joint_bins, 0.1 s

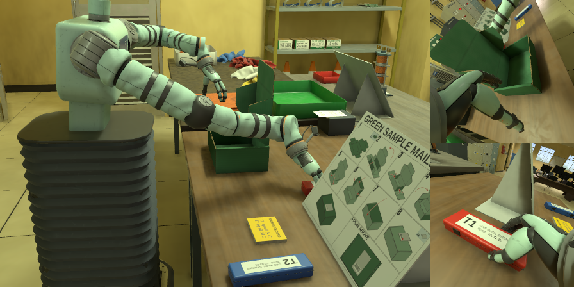R joints 63 20 -48 38 34 -88 161, 684 -271 17, 47 1 -88, 2 -100 0, 44, tips 13 11 105, 17 68 105, 3 68 105. L joints 45 80 -44 134 87 -61 33, 395 192 172, 1 0 -100, -65 76 0, 81, tips 12 10 103, 18 -89 104, 4 -89 105. Torso joints 254. Base. Camera 298 -1347 564, 6 93 -35, 100 -7 0

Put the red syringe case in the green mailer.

126 132 132 139 130 119 129 91 128 128 128 128 128 128 128 128 128 128 128 128 128 128 128 128 255 128 128 128 128 128 128 128 128 128 128 128 128 128
